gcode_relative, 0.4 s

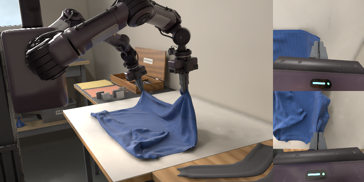R 597 -69 1018, 2 2 -100, 99 15 2, 2. L 598 431 924, 29 1 -96, 96 3 29, 3. Base. Camera 9 -1168 1307, 32 92 -22, 94 -34 -8

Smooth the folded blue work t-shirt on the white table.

T1 G91 G1 X-32.3 Y-3.5 Z-18.0 A1.6 B-1.8 C6.7 S0.0
T2 G91 G1 X-22.0 Y-0.8 Z-5.3 A0.1 B-1.4 C0.0 S5.9
